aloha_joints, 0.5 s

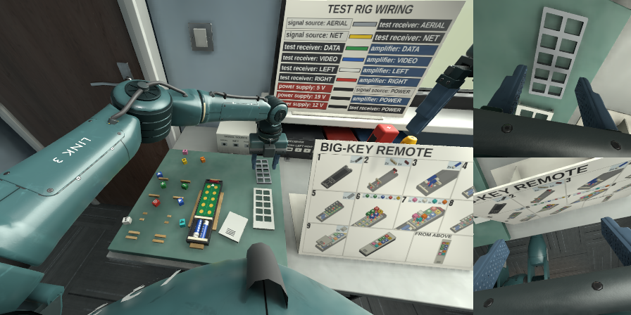R joints 125 63 -93 106 -65 112 -133, 379 -307 346, 1 1 -100, 0 -100 -1, 110. L joints 94 -2 -110 57 105 -75 63, 535 -35 70, 0 0 -100, 11 -99 0, 59. Torso joints 324. Base. Camera 111 10 497, 72 9 -68, 12 -99 0
[1.633, -0.042, -1.928, 0.991, 1.829, -1.307, 1.099, 0.53, 2.190, 1.104, -1.616, 1.846, -1.142, 1.962, -2.317, 1.00, 0.324, 0.000, 0.000, 0.000]

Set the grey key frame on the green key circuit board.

[1.579, -0.051, -1.942, 0.970, 1.797, -1.273, 1.098, 0.53, 2.190, 1.104, -1.616, 1.846, -1.142, 1.962, -2.317, 1.00, 0.324, 0.000, 0.000, 0.000]
